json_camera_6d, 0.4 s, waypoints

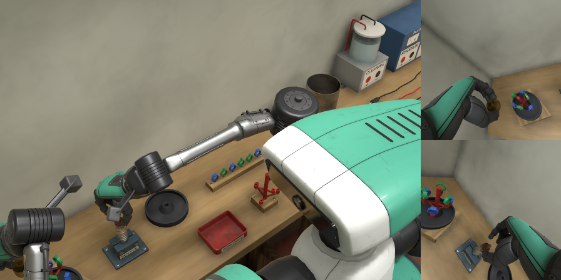R -207 167 1086, -2 70 71, -86 -37 34, 17, tips 15 25 124, 15 69 126, 6 44 75, -10 40 66, -21 39 60. L -335 219 878, 0 71 70, 91 29 -30, 23, tips 15 -26 124, 24 -62 125, 7 -65 125, -10 -43 56, -22 -42 51. Base. Camera 1020, -1 -72 -70
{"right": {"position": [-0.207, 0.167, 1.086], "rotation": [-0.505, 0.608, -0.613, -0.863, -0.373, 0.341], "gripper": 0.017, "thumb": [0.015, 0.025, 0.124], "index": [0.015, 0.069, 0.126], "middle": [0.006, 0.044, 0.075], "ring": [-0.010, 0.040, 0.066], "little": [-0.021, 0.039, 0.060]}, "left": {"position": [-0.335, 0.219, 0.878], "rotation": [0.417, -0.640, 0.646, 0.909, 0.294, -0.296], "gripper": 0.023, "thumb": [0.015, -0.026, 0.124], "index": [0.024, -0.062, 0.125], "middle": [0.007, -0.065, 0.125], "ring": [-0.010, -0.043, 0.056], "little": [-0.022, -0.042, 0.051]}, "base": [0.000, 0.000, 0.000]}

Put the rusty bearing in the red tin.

{"right": {"position": [-0.207, 0.168, 1.088], "rotation": [-0.505, 0.605, -0.616, -0.863, -0.376, 0.338], "gripper": 0.017, "thumb": [0.015, 0.025, 0.125], "index": [0.015, 0.069, 0.126], "middle": [0.006, 0.044, 0.074], "ring": [-0.010, 0.040, 0.066], "little": [-0.021, 0.039, 0.060]}, "left": {"position": [-0.334, 0.218, 0.879], "rotation": [0.415, -0.638, 0.649, 0.910, 0.292, -0.294], "gripper": 0.009, "thumb": [0.016, -0.042, 0.120], "index": [0.023, -0.056, 0.123], "middle": [0.006, -0.056, 0.122], "ring": [-0.010, -0.042, 0.056], "little": [-0.022, -0.042, 0.051]}, "base": [0.000, 0.000, 0.000]}
